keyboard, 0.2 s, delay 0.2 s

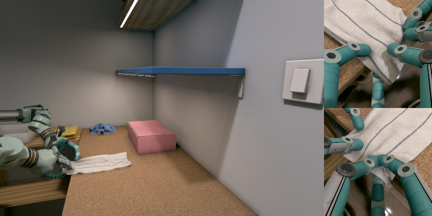R -368 368 734, 37 57 73, 64 42 -65, 0, tips 0 -6 148, 6 2 149, -9 5 149. L -381 375 805, 73 57 -38, -14 -41 -90, 27, tips 0 24 145, 18 -10 144, -18 -10 144. Base. Camera 385, 0 17 99, 100 -1 0

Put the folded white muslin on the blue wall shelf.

R> z37 L> a1 r2 x6 thumb 0 -4 0 index -3 2 1 middle 1 1 1
